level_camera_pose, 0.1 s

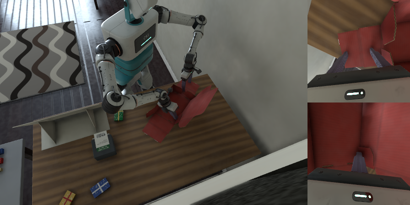R 184 1014 511, 47 88 -12, 69 -45 -57, 0. L 290 1026 795, 11 99 -8, -56 0 -83, 90. Base. Camera 1042, 3 85 52, 100 -3 0
R546753378547588488569455443000 L572756449511599492444500417090 B500500500

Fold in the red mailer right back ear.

R539753381543590490570459441000 L572758449511599492444500417090
